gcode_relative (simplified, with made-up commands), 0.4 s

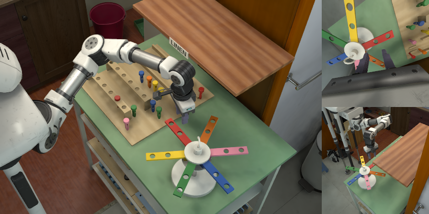R 685 -226 285, 5 -1 -100, 26 97 1, 38. Camera 84 -879 1411, 39 50 -77, 80 -61 1

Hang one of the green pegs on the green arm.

G91 G1 X22.0 Y91.1 Z-60.2 A0.7 B1.4 C-27.7 S37.6
